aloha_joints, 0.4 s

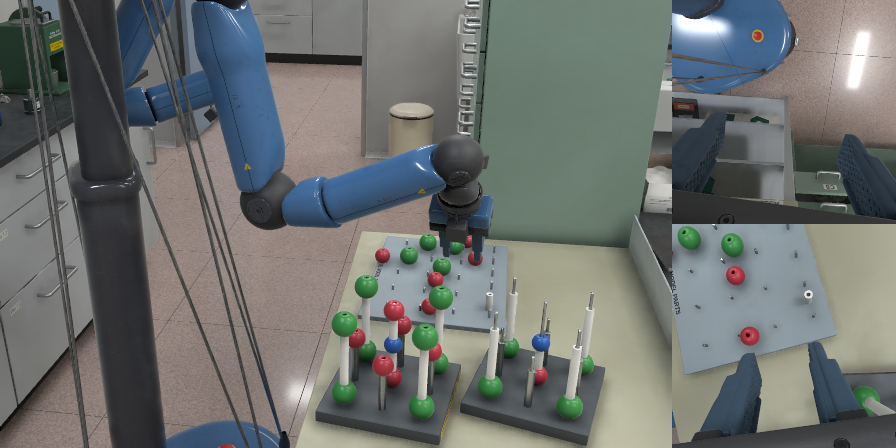R joints 35 4 111 32 -112 102, 445 -338 177, 28 40 -87, 82 -57 1, 41. L joints 0 -39 144 0 -105 -33, 196 216 148, 0 0 -100, 54 84 0, 94. Torso joints 785. Base. Camera -114 -1432 761, 27 87 -41, 96 -29 0
[0.004, -0.685, 2.516, 0.002, -1.831, -0.570, 1.00, 0.610, 0.078, 1.931, 0.554, -1.947, 1.786, 0.44, 0.785, 0.000, 0.000, 0.000]

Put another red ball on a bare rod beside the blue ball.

[0.003, -0.685, 2.516, 0.002, -1.831, -0.569, 1.00, 0.471, 0.020, 1.844, 0.511, -1.904, 1.574, 0.44, 0.785, 0.000, 0.000, 0.000]
